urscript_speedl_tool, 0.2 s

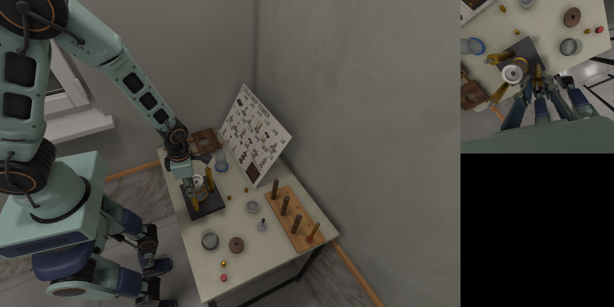R -169 684 452, 1 100 0, 18 -1 -98, 24. Base. Camera 874, -3 74 67, 100 4 0

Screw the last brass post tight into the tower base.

speedl(in_tool([0.003, 0.000, 0.035, 0.00, 0.00, 0.00]), a=5)
rq_move(254)
set_base([0.000, 0.000, 0.00])
